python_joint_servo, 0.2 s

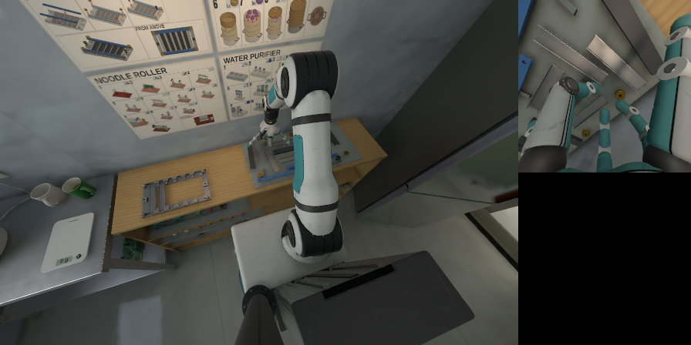R joints 8 39 100 1 42 5, 604 -75 890, 0 1 -100, 97 -24 -1, 38, tips 0 -27 146, 113 -37 129, 16 22 146, -15 22 146, -112 -36 129. Torso joints 701. Base. Camera 7 167 1631, 49 -15 -86, -30 -96 0
arm.servo_j([0.141, 0.676, 1.739, 0.011, 0.731, 0.089])
arm.gripper.move(0.038)
arm.move_thumb(0.000, -0.027, 0.146)
arm.move_index(0.113, -0.037, 0.129)
arm.move_middle(0.016, 0.022, 0.146)
arm.move_ring(-0.015, 0.022, 0.146)
arm.move_little(-0.112, -0.036, 0.129)
torso.move(0.701)
base.move(0.000, 0.000, 0.000)

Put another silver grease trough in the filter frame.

arm.servo_j([0.243, 0.730, 1.641, 0.008, 0.767, -0.097])
arm.move_thumb(0.000, -0.028, 0.146)
arm.move_index(0.112, -0.036, 0.130)
arm.move_ring(-0.016, 0.021, 0.146)
arm.move_little(-0.112, -0.037, 0.130)
